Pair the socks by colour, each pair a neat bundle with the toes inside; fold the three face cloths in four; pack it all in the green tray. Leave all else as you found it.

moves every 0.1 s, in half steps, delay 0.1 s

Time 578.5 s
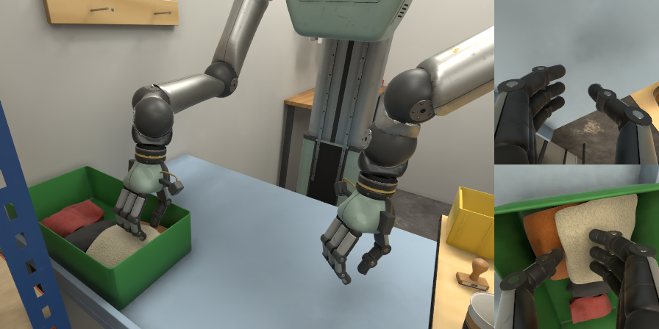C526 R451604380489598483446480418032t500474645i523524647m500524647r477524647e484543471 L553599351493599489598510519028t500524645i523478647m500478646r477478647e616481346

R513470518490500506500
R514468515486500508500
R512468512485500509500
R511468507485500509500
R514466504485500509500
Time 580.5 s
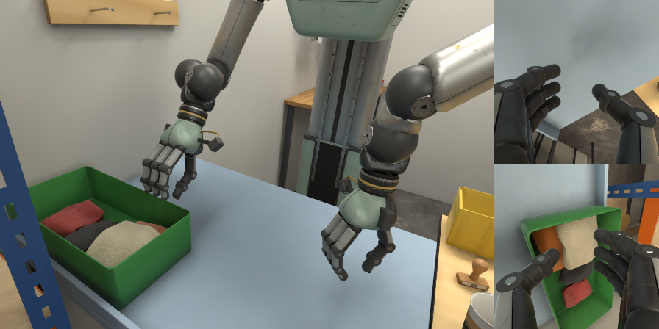C526 R464583383474585454454448428045t500468645i523531647m500531647r477531647e478544496 L554598351492599488599509509042t500530645i523470647m500471646r477471647e617480346

R545498513495492496500t500487500i500512500m500512500r500512500 L506486510498530497500t500513500i500488500m500488500r500488500
R543498514495492496500t500487500i500512500m500512500r500512500 L507486508498530497500t500513500i500487500m500487500r500487500
R541498515494492494500t500487500i500512500m500512500r500512500 L507488508497530495500t500513500i500488500m500488500r500488500e495482496
R539498519497490495500t500487500i500512500m500512500r500512500 L508488509495532496500t500513500i500488500m500488500r500488500
R538500521498490497500t500487500i500512500m500512500r500512500 L508486509496532498500t500513500i500488500m500488500r500488500
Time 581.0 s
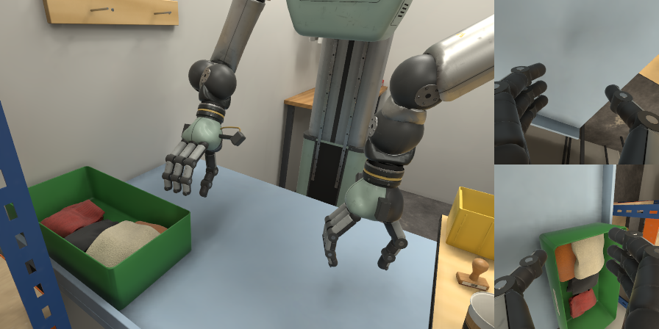C526 R476583386482584449457447427080t500451645i523548647m500548647r477548647e480544502 L556594353492599488598505480077t500548645i523453647m500453647r477453647e618476345

R538500522499490498500t500487500i500512500m500512500r500512500 L511488510498530497500t500513500i500488500m500488500r500488500e513500502
R537502523500488500500t500487500i500512500m500512500r500512500 L511488510495528496500t500513500i500488500m500488500r500488500e517506501
R537502523500488500500t500488500i500512500m500512500r500512500 L509488511495530496500t500513500i500488500m500488500r500488500
R535504524500488500500t500489500i500510499m500512499r500512499e498496515 L509488511495530496500t500511500i500489500m500488500r500489500
R536506525502488499500t500491500i500509499r500509499e495494515 L509488511495530496500t500510500i500489500m500489500r500491500
